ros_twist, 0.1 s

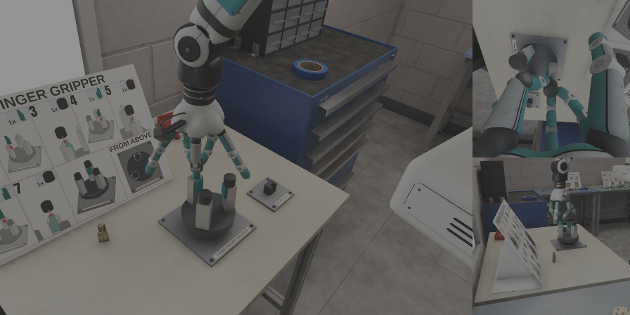R 528 260 162, 0 0 -100, 81 -58 0, 19, tips 0 -19 146, 90 -30 145, 10 14 146, -10 14 147, -100 -33 140. Base. Camera 45 566 616, 61 -52 -60, -59 -80 9

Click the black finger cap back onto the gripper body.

twist: {linear: {x: 0.002, y: -0.001, z: -0.011}, angular: {x: 0.03, y: 0.02, z: 0.00}}
gripper: {position: 0.004}
thumb: {thumb_x: 0.000, thumb_y: 0.000, thumb_z: 0.000}
index: {index_x: 0.000, index_y: 0.000, index_z: 0.000}
middle: {middle_x: 0.000, middle_y: 0.000, middle_z: 0.000}
ring: {ring_x: 0.000, ring_y: 0.000, ring_z: 0.000}
little: {little_x: 0.000, little_y: 0.000, little_z: 0.000}
cmd_vel: {linear: {x: 0.000, y: 0.000}, angular: {z: 0.00}}
